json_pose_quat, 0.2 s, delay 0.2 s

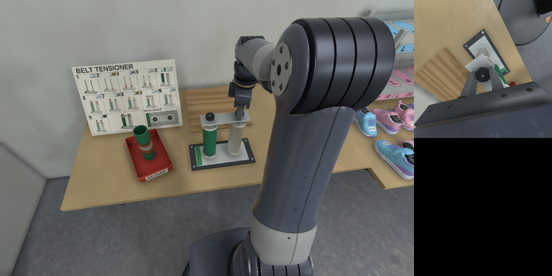R 503 -39 238, 0 0 -100, -95 31 0, 30. Base. Head -8 51. Camera 16 143 729, 62 -9 -78, -14 -99 0
{"arm": {"position": [0.503, -0.039, 0.238], "rotation": [0.001, -0.588, 0.809, 0.001], "gripper": 0.030}, "base": [0.000, 0.000, 0.000], "head": [-0.140, 0.890]}

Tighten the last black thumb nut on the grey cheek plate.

{"arm": {"position": [0.503, -0.040, 0.238], "rotation": [-0.001, -0.165, 0.986, -0.003], "gripper": 0.020}, "head": [-0.142, 0.889]}
